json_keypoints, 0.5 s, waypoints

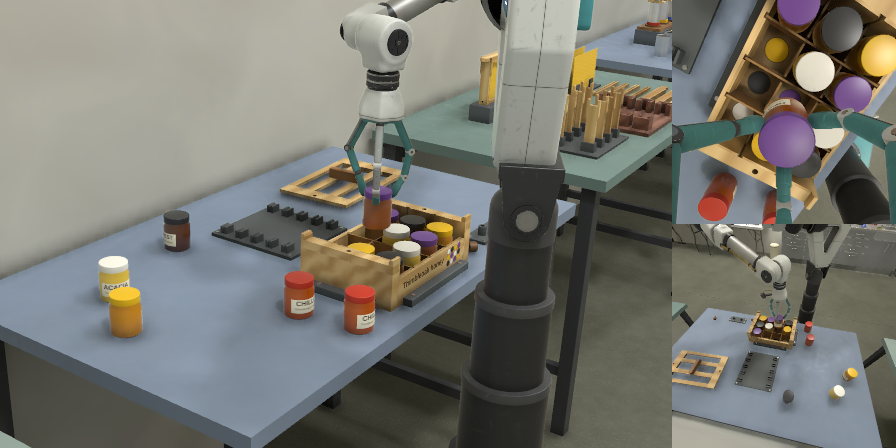R 242 -341 170, 1 0 -100, -88 47 -1, 47, tips 0 -27 199, 28 16 199, -26 15 199. Base. Camera 132 1383 800, 10 -92 -37, -99 -12 3
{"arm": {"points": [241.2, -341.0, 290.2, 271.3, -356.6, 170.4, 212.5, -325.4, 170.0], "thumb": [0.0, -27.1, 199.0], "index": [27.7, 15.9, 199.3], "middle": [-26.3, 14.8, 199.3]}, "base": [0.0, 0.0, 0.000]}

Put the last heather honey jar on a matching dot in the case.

{"arm": {"points": [236.2, -341.1, 254.1, 257.9, -353.5, 133.9, 212.1, -329.0, 134.3], "thumb": [0.0, -16.8, 196.5], "index": [11.7, 7.7, 195.3], "middle": [-9.7, 5.2, 194.7]}, "base": [-0.1, 0.1, 0.000]}
